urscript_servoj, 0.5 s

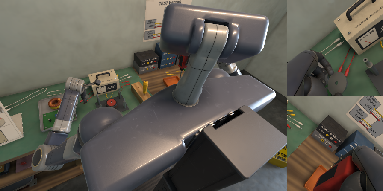R joints 84 79 -46 112 81 -100 19, 396 -373 321, 0 0 -100, 100 0 0, 36, tips 16 13 124, 20 64 127, 3 63 126, -13 57 122, -28 56 109. L joints 55 53 -70 104 37 -82 29, 524 224 131, 0 -1 -100, -100 5 0, 24, tips 16 -20 107, 17 -72 108, 6 -45 62, -10 -42 56, -22 -42 51. Torso joints 530. Base. Camera -118 230 789, 57 -38 -73, -48 -87 8
servoj([1.4674, 1.3852, -0.8090, 1.9561, 1.4136, -1.7450, 0.3285]) # right
rq_move(160) # right
set_thumb([0.016, 0.013, 0.124]) # right
set_index([0.020, 0.064, 0.127]) # right
set_middle([0.003, 0.063, 0.126]) # right
set_ring([-0.013, 0.057, 0.122]) # right
set_little([-0.028, 0.056, 0.109]) # right
servoj([0.9622, 0.9279, -1.2255, 1.8232, 0.6486, -1.4315, 0.5118]) # left
rq_move(192) # left
set_thumb([0.016, -0.020, 0.107]) # left
set_index([0.017, -0.072, 0.108]) # left
set_middle([0.006, -0.045, 0.062]) # left
set_ring([-0.010, -0.042, 0.056]) # left
set_little([-0.022, -0.042, 0.051]) # left
set_torso([0.530])
set_base([0.000, 0.000, 0.0000])

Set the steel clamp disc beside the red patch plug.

servoj([1.4662, 1.3887, -0.8073, 1.9545, 1.4157, -1.7468, 0.3296]) # right
rq_move(200) # right
set_thumb([0.019, 0.050, 0.115]) # right
set_index([0.020, 0.041, 0.118]) # right
set_middle([0.004, 0.051, 0.121]) # right
servoj([1.1006, 0.7528, -1.3901, 1.6875, 0.5196, -1.1720, 0.3879]) # left
rq_move(233) # left
set_thumb([0.018, -0.033, 0.103]) # left
set_index([0.019, -0.058, 0.103]) # left
set_ring([-0.010, -0.042, 0.057]) # left
set_base([0.000, 0.000, 0.0004])
